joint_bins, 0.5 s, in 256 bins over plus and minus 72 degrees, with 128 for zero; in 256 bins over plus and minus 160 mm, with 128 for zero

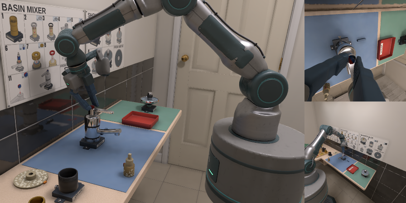R joints -2 45 76 -18 76 -130, 627 -52 166, -26 -30 -92, -61 -69 40, 19. Torso joints 169. Base. Camera 396 845 472, 1 -95 -30, -100 -3 7

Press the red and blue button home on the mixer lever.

127 127 125 128 132 127 85 128 128 128 128
